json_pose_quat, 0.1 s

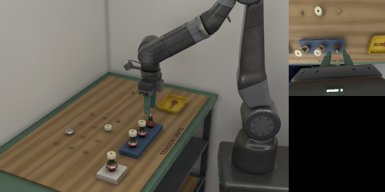R 428 -69 109, 1 0 -100, -25 -97 0, 38. Camera 285 1140 780, 12 -88 -46, -99 -14 0
{"arm": {"position": [0.428, -0.069, 0.109], "rotation": [0.002, -0.992, 0.126, -0.002], "gripper": 0.038}}

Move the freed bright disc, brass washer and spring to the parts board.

{"arm": {"position": [0.426, -0.070, 0.105], "rotation": [0.001, -0.992, 0.126, 0.000]}}
